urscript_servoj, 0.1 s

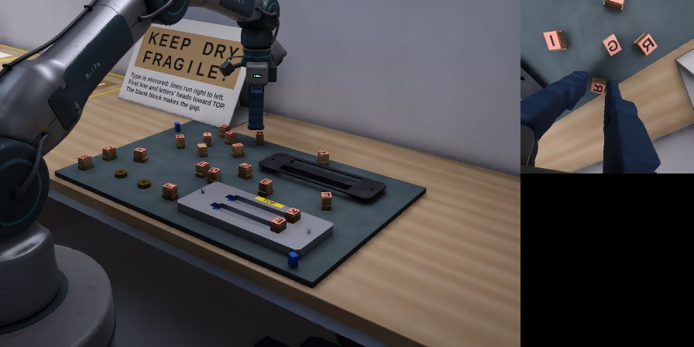R joints -11 55 54 0 71 60, 741 145 62, -1 0 -100, 75 66 0, 28. Torso joints 125. Base. Camera -260 -699 523, 70 58 -41, 64 -77 1
servoj([-0.2002, 0.9660, 0.9392, 0.0038, 1.2399, 1.0454])
rq_move(174)
set_torso([0.125])
set_base([0.000, 0.000, 0.0000])

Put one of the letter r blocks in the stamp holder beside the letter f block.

servoj([-0.2006, 0.9715, 0.9322, 0.0023, 1.2442, 1.0459])
set_base([0.000, 0.000, -0.0001])
